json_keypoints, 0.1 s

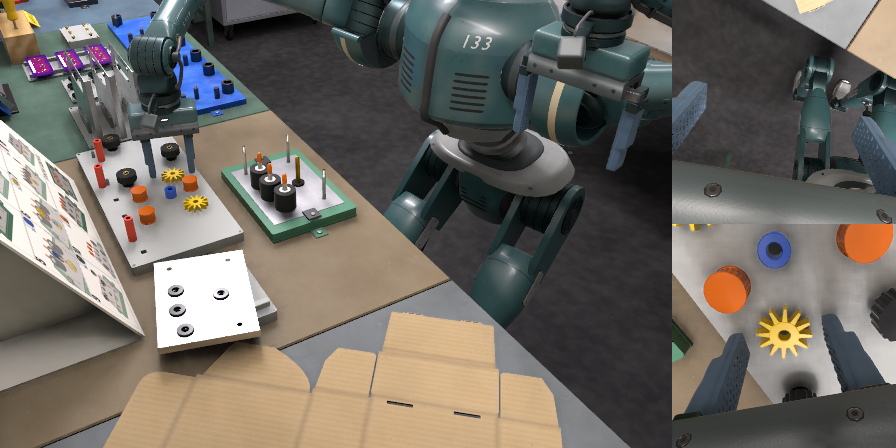R 475 -307 40, 0 0 -100, 87 -49 0, 56. L 308 319 284, 0 0 -100, 0 -100 0, 110. Base. Camera 970 606 657, -57 -57 -60, -71 70 0
{"right": {"points": [474.5, -306.6, 159.8, 441.5, -288.0, 39.7, 507.6, -325.5, 39.8]}, "left": {"points": [308.3, 319.2, 403.8, 308.5, 254.1, 283.8, 308.4, 384.1, 283.7]}, "base": [0.0, 0.0, 0.000]}

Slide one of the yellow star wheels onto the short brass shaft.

{"right": {"points": [474.4, -306.7, 154.8, 444.1, -289.5, 34.7, 505.0, -324.0, 34.8]}, "left": {"points": [308.4, 319.3, 403.5, 308.6, 254.2, 283.5, 308.5, 384.2, 283.4]}, "base": [-0.1, 0.0, 0.000]}
